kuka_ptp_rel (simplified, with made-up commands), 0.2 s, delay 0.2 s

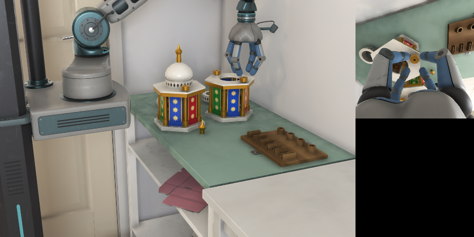R joints -73 81 48 60 0 73 140, 606 85 940, 0 0 -100, -85 -53 0, 42, tips 0 -31 157, 31 0 158, 0 30 157, -31 0 158. Torso joints 591. Base. Camera -173 -1286 1304, 34 88 -33, 93 -37 -1

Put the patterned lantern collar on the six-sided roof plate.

PTP_REL {A1 0.07, A2 -1.28, A3 -2.60, A4 -0.18, A5 0.15, A6 2.71, A7 -0.95}
GRIP(97.5)
